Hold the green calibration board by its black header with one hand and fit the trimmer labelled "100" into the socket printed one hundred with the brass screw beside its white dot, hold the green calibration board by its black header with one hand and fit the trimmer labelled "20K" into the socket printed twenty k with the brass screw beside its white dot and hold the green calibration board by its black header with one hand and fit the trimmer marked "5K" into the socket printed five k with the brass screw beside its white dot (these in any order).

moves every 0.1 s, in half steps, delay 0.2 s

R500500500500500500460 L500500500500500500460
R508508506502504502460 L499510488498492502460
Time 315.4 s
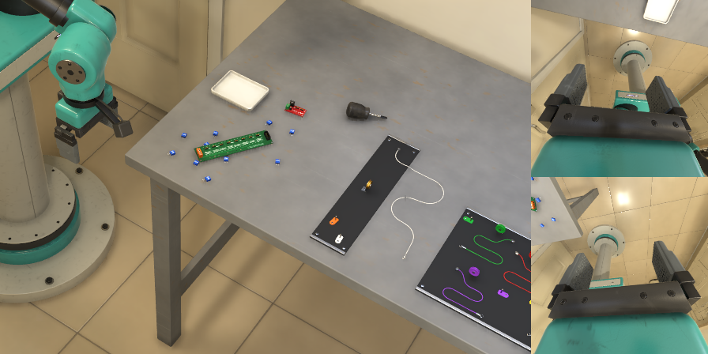C549 R440795523499600500446500416094 L502785657501600500447500415094

R519518518503510505460 L500524471497478507460
R529532530507516511460 L499540451496464511460
R540544540511520514460 L499552434493452516460
R548550547511522514460 L499560424492444518460
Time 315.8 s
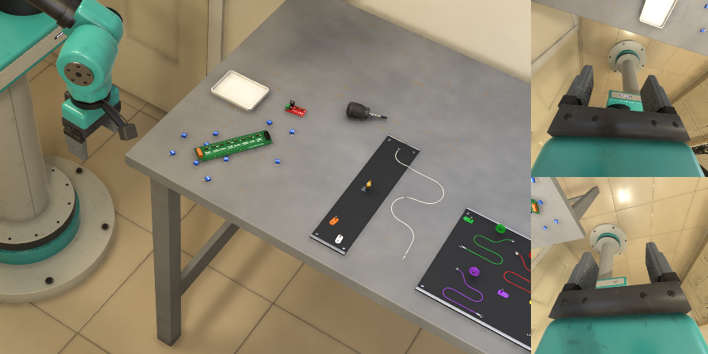C549 R444800528494600504439500421061 L502791649495600497465495406061

R548550550512524516460 L499562422491442516464
R548550547512526516468 L496562421493444516500
R550550546512526516500 L498562420492442518500
R548548549511524514500 L501560422492442518500
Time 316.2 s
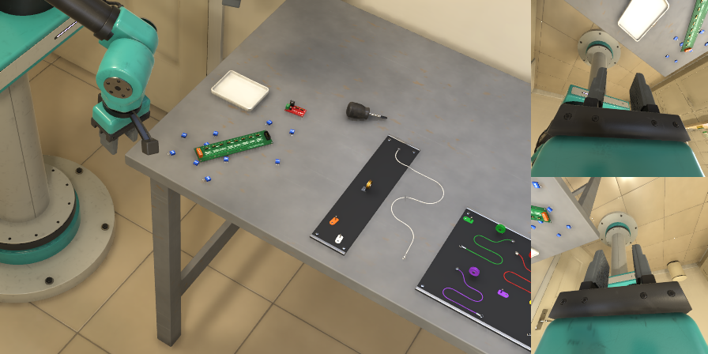C549 R455811539484598515425498434025 L501805632485598487509488401025

R548548549511524514500 L501560422491444516500
R548548547511524514500 L500562420491444516500
R550550548512524516500 L502562420492442518500
R550550550514524515500 L502562420492440518500
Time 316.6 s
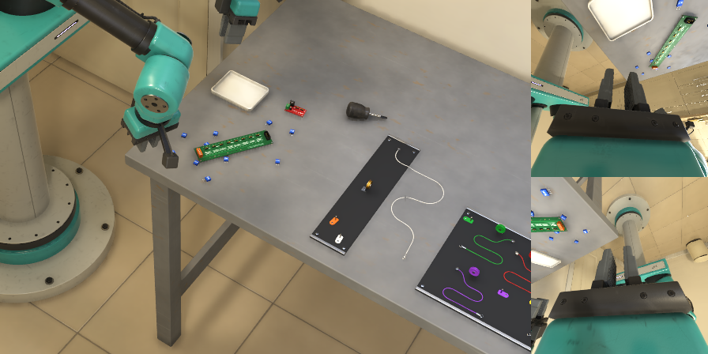C549 R464820548478594525416495446015 L502817617481595475546486412020

R548550549513524513500 L503560421491442516500
R545544543511522512500 L502556428491448514500
R537538537509520512500 L502548438492456512500
R529528528506516509500 L501534452494466510500
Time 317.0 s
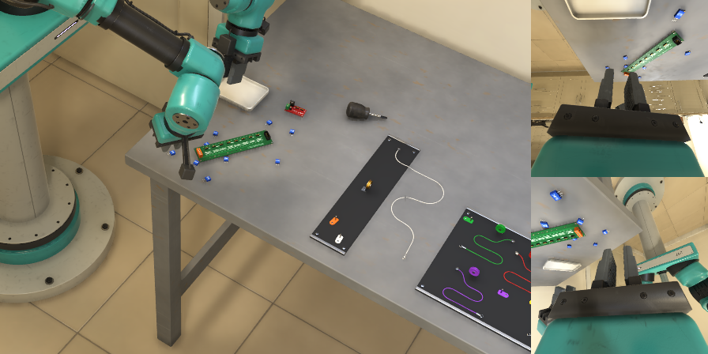C549 R475831558473589538408489461015 L502830600482591462579491440020

R521520520505510505500 L501524469495476507500
R513510511503506503500 L502512483497486505500
L500504492
L500500498500498498500
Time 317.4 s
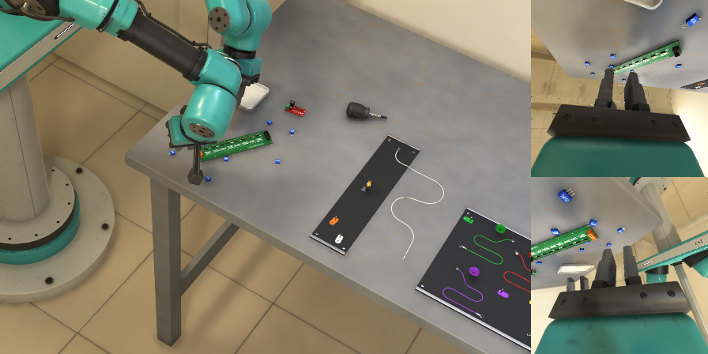C549 R480836563472586543406485469015 L502836593484589456590495457020

R500500500
L500500500500500500500
hold
hold
hold
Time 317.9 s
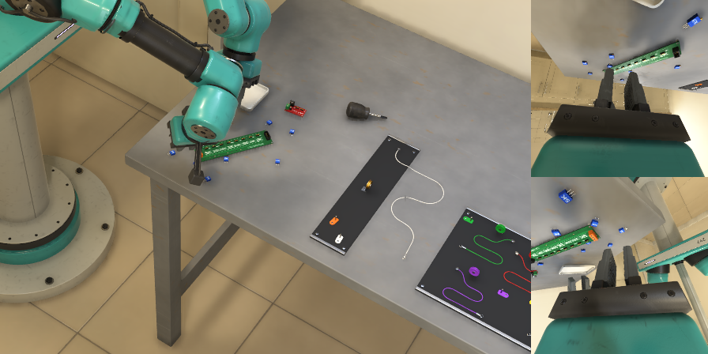C549 R480836563472586543406485469015 L502836592485589456590494458020

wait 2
R502496500510488490500 L497500497498520492500
R506490501519476477500 L494502493496542482500
R509486502527466467500 L491504488492560475500
R509482504534458459500 L489506486491576469494
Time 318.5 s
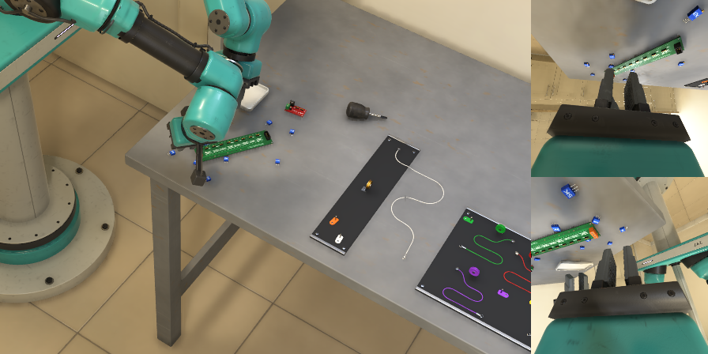C549 R480835563475585547408496460015 L502836591484589457582488444020

R511480504539454454500 L486508485490584467500
R511478504540452452500 L486506485490584467500
R509478504539452454500 L488506484490582467500
R509478502537454455500 L488506484490584465500
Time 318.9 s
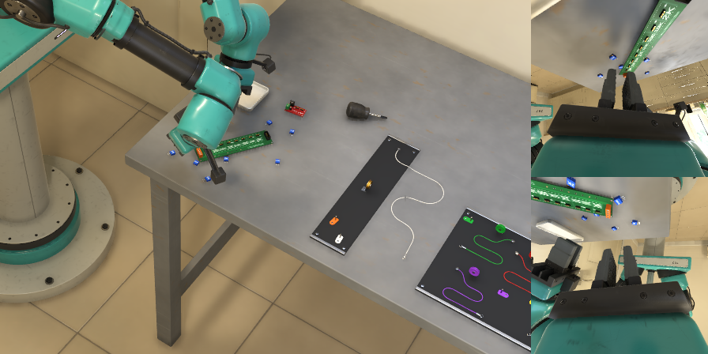C549 R483830564484576563432537437015 L499837588481590462532469411014

R507482503532460462500 L488508484490584465500
R505486503528468469500 L489506486490582465500
R504490501521476477500 L491508486490584465500
R502494500513484485500 L493510487490584465500
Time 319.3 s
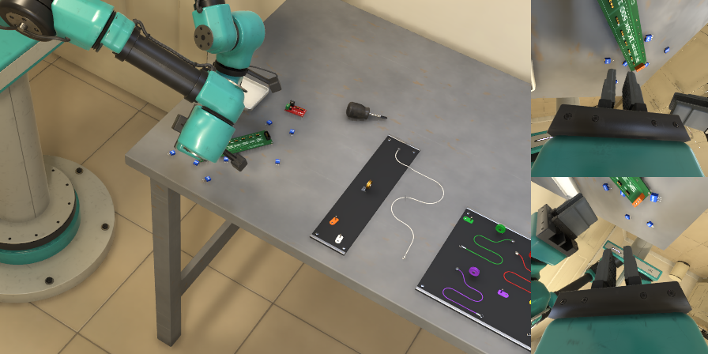C549 R484826565483563576470571436015 L496839585483593467456463418014

R500496500506492492500 L494512491490582467500
R500498500 L494514493492582467500
L499518496492582465500
L500520498490582467500
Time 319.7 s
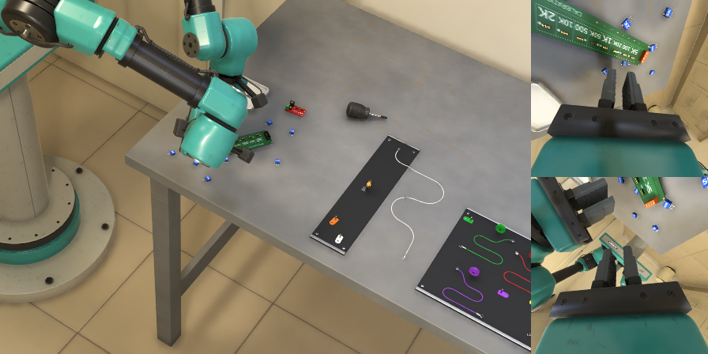C549 R484825564482560578478575437015 L495842583488595471410477464014

L500518500491572471500
L502514500493558477500
L500510500494542483500
L500508500497528488500
